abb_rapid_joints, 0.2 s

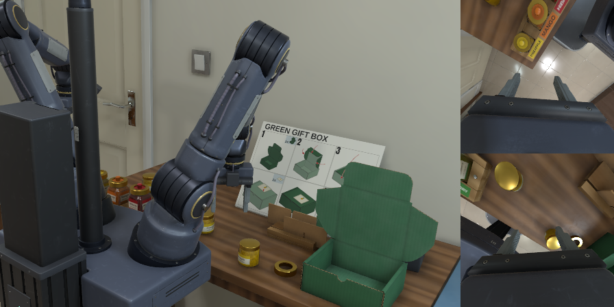R joints 2 18 21 131 -37 45 6, 310 -149 129, 0 1 -100, 67 -75 -1, 76. L joints 21 -17 -11 120 -22 67 -88, 230 399 242, 0 0 -100, -89 -45 0, 70. Torso joints 541. Base. Camera -708 -857 686, 78 54 -31, 58 -81 4
T_ROB_R: MoveAbsJ [2.2,17.9,21.3,131.5,-36.6,44.9,6.1], vmax, fine, tool0;
T_ROB_R: g_MoveTo 75.6;
T_ROB_L: MoveAbsJ [21.3,-16.9,-10.7,120.3,-21.8,66.8,-88.0], vmax, fine, tool0;
T_ROB_L: g_MoveTo 70.2;
Set_torso [540.5];
Set_base [0.0,0.0,0.0];

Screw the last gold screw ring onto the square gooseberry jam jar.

T_ROB_R: MoveAbsJ [12.5,14.0,19.4,132.9,-37.4,42.5,-14.4], vmax, fine, tool0;
T_ROB_L: MoveAbsJ [21.3,-17.0,-10.7,120.4,-21.9,66.7,-88.0], vmax, fine, tool0;
